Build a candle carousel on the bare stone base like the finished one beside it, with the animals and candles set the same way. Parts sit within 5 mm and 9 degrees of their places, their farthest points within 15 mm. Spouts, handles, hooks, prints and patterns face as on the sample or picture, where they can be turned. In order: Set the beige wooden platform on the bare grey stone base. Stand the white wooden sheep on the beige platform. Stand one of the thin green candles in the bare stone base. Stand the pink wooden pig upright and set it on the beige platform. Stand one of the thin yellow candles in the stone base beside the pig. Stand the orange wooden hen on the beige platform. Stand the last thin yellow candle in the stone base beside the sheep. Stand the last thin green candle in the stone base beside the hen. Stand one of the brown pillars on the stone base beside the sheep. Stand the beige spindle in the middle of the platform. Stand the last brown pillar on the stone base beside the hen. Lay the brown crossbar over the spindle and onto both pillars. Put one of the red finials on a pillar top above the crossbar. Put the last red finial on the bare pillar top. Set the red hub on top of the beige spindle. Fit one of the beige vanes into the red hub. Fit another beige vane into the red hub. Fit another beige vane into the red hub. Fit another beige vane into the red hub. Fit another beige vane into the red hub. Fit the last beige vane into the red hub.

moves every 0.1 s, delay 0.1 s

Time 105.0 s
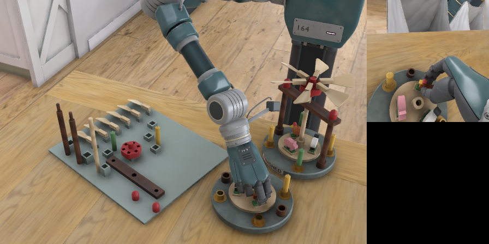C538 R541701436519598504525499403008t515535624i524558626m507560625r490542556l478542551e487614518

R502504501500499500500
hold
hold
hold
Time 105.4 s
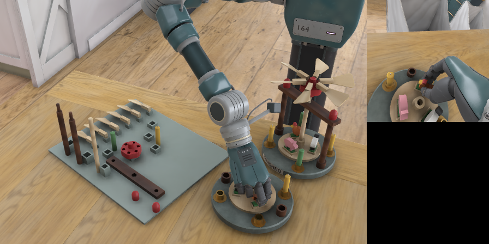C538 R541702436519598504525499403008t515535624i524558626m507560625r490542556l478542551e487615518

hold
R502501502
hold
hold
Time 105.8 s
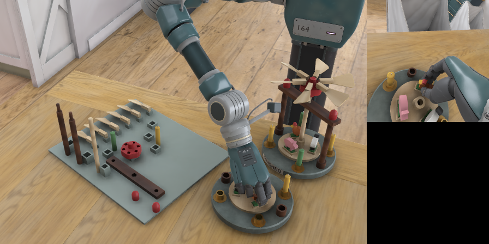C538 R541702437519598504525499403008t515536624i524558626m507560625r490542556l478542551e487615518

hold
Rt501507498i499495498m499497499
Rt499500500i500499500m500499500
Rt500499500i500501500m500501500
Rt500499500i500502500m500502500
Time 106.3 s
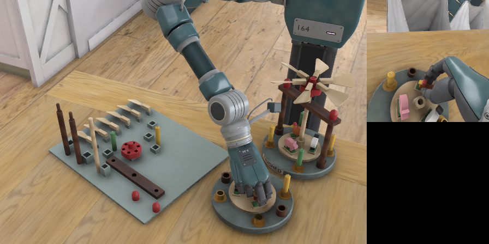C538 R541702437519598504525499403010t515534625i524558626m506560625r490542556l478542551e487615518

Rt500499500i500502500m500503500
Rt500498500i500503500m500503500
Rt500497500
Ri500504500m500500499r500500503l500499503
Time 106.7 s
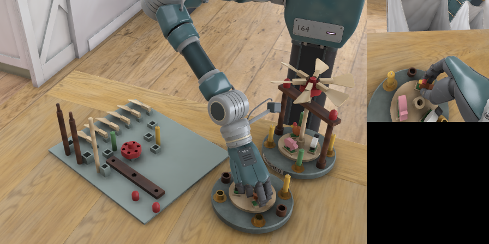C538 R541702437519598504525499403015t514532625i524561626m507563625r490542556l478542551e487615518

Ri500502499m500499500r500499504
Rr501497504l501498506
Rm500500501r500499505l501499503
Rr500500504l500500503
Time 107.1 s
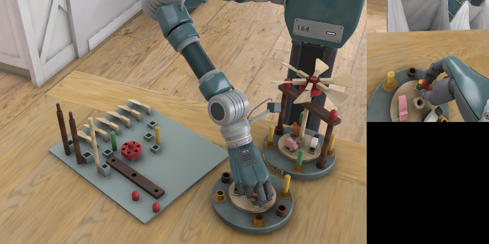C538 R541702437519598504525499403018t514530624i524564625m507563625r490540561l478540556e487615518

Rr500501503l500500502
Ri500499500r500500502
Rr500500502l501500501
R501495501l501500501
R501485500
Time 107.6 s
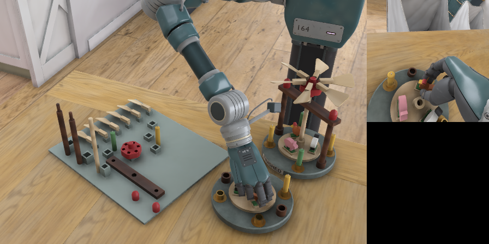C538 R541702437519598504525499403018t514530624i524563625m507563626r490540565l478540558e487615518

R500478501500501500500t501496500i500504500m500504500l500499501
R499477503500503501500
R492480510500507501500t500497500
R483484520500512502500e484492527
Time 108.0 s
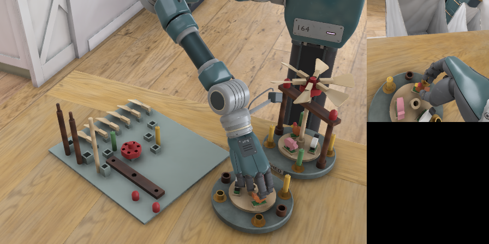C538 R540694437518598504523499403023t515528624i524566625m507566626r490540566l478539559e486610520

R475488527500515503500e479498535
R472492530500517503500
R471494531500518503500
R471496532500518503500
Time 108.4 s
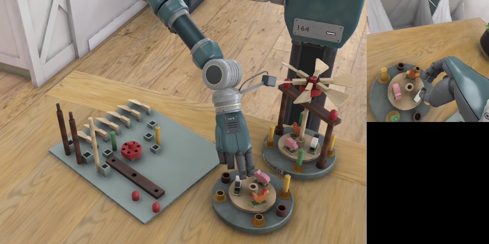C538 R530688447516599500502500400025t515527624i524567625m507567626r490540566l478539559e479608534

R471498532501518503500
R471499532501517503500
R471500532501517503500e489510538
R470501532502518503500e491512537
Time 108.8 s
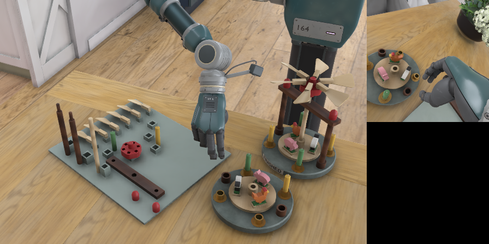C538 R517686461511599496476499403025t515527624i524567625m507567626r490540566l478539559e472611550

R470501532502518503500e493509537
R471501532502517503500e496506535
R471503532502517503500e497506535
R471504532502518503500e499507532
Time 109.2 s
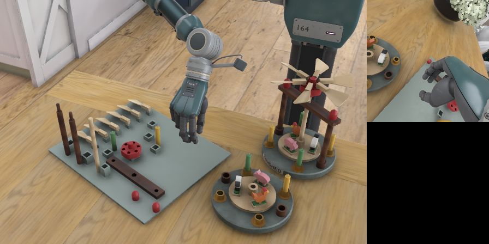C538 R503686475506600496451500413025t515527624i524567625m507567626r490540566l478539559e469615566

R471505531502518502500e500512533
R471506531503517502500e501516533
R471508530503517502500e502513530
R474511528502516502500
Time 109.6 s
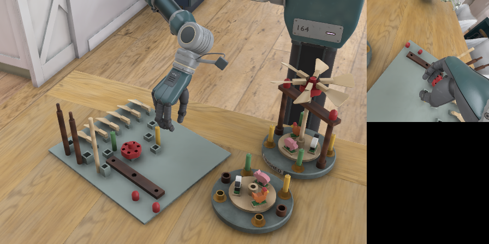C538 R490688489503600498429501429025t515527624i524567625m507567626r490540566l478539559e469621580

R481513521502513502500
R489514512502509502500
R495511505501505501500
hold
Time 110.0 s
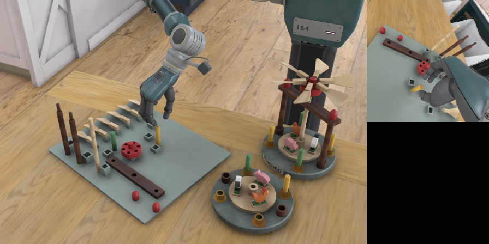C538 R480693499500600501417501444025t515527624i524567625m507567626r490540566l478539559e470624586

hold
R502501501
hold
R501506500
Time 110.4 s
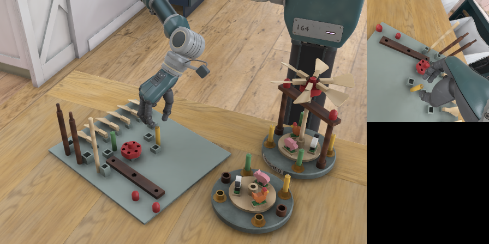C538 R480695499500600501416500446025t515527624i524567625m507567626r490540566l478539559e470624586

R501516499
R501522499t500506500i500496500m500494500
R501522500
R501515500t500506500i500496500m500494500
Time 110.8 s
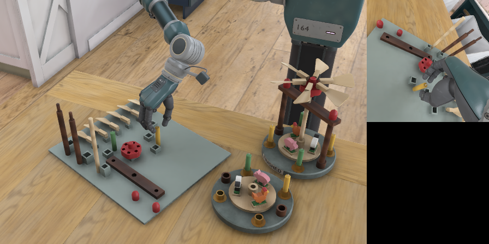C538 R480700499500600501416501446023t515528625i524566625m507566626r490540566l478539559e470625584

R501507501t500505500i500495500m500494500
Rt500505500m500494500
Rt500505500i500495500m500494499
Rt500500499i500495500m500499499
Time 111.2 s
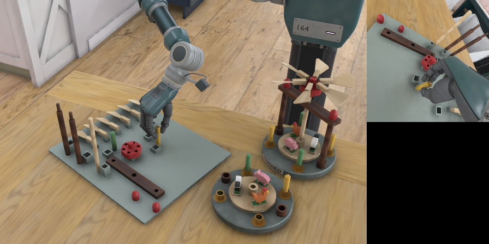C538 R480704499500600501416501446009t515535625i524560625m507558626r490540566l478539559e469625582

Rt500500499i500495500
Ri500495500
Rt500504499i499499499m500498499
R501500500t501509498i499498499m499496499r500500499l501500499
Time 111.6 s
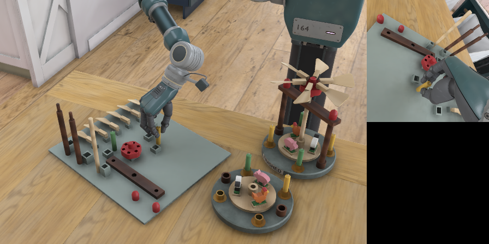C538 R480704499500600501416501446007t515534624i525555626m507557625r490540566l478539559e469625582

R501500499500501500500t502513497i499497498m499495498r500500497l501500497
Rt501509498
Rr500500497l501500497
Rt501507498r500500497l501501497
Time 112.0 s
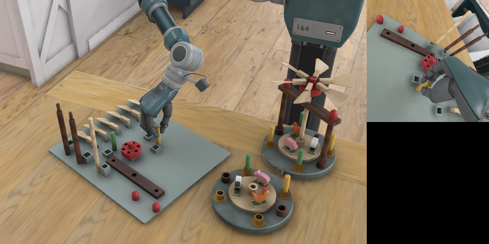C538 R480704498500600501416501446005t515537624i524556625m506557625r490540563l479539557e469625582

hold
R501499500500499500500r500500497l500500498
R503490498500497500500l500500498
R507481494500494500500
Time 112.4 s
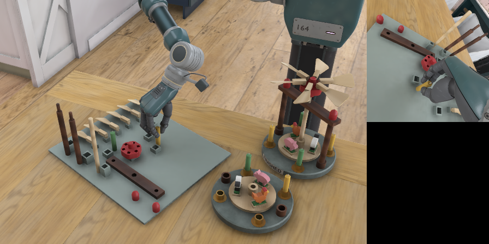C538 R480704498500600501416501446005t515536624i524556625m506556625r490540560l479540554e469625582

R516477482499489500500r500501498l500501499
R524478470499484500500
R529482463499482500500
R531487460499482499500r499501499l500501499
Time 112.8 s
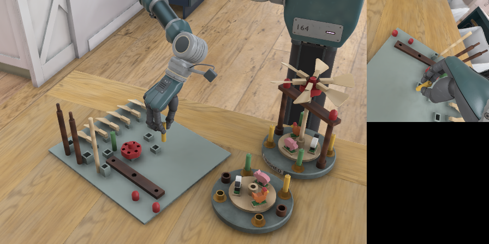C538 R486695491500600500426500433005t515536624i524556625m506556625r490541558l479540552e469623579

R532491459499482499500
R532494459499482499500
R533496460499482499500
R533497459498481499500
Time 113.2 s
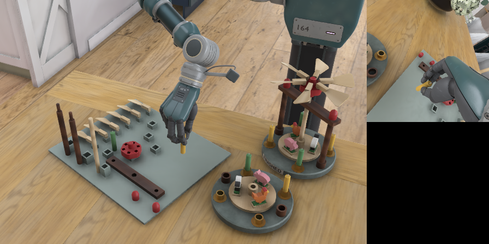C538 R499690473502600500447501415005t515536624i524556625m506556625r490542557l478541552e469620562

R532500459498481499500t501509497i498495498m500495498r500501499e509493462
R531503460499482499500t501510496
R529506464499484499500t501511496m500494497r500501499
R525510470499487499500
